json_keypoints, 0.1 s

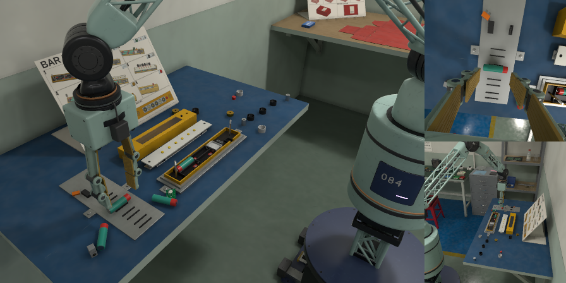R 717 -530 850, 0 0 -100, -100 2 0, 71. Base. Camera 1061 3 1408, -66 -49 -58, -60 80 0
{"arm": {"points": [717.5, -529.6, 970.5, 762.4, -530.6, 850.2, 671.5, -529.2, 850.7]}, "base": [0.0, 0.0, 0.000]}

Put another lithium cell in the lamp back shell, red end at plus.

{"arm": {"points": [716.6, -530.3, 962.4, 765.9, -530.2, 842.6, 668.0, -529.6, 842.3]}}
